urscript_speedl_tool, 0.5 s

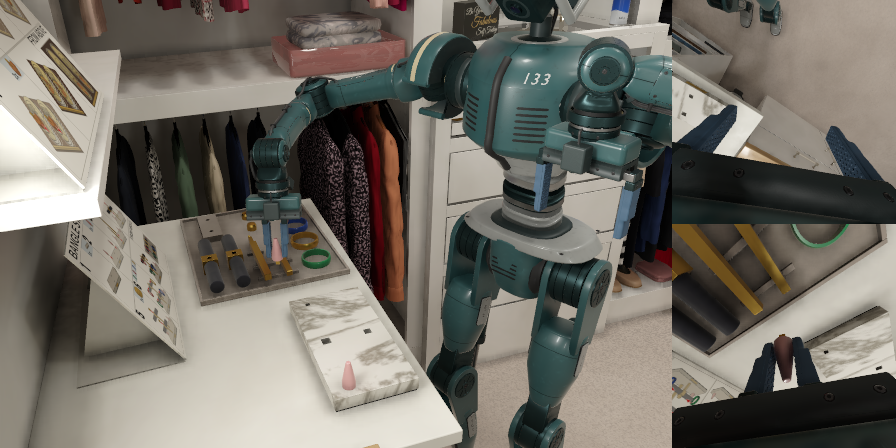R -149 610 1073, 0 97 -24, 100 -1 -3, 22. L 330 375 736, 0 100 0, 64 0 -76, 110. Base. Camera 710, -2 46 89, 100 4 0

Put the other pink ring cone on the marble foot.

speedl(in_tool([-0.151, 0.113, 0.057, -0.14, -0.09, -0.59]), a=5) # right
rq_move(255) # right
speedl(in_tool([0.000, 0.000, 0.000, 0.00, 0.00, 0.00]), a=5) # left
rq_move(0) # left
set_base([0.000, 0.000, 0.000])
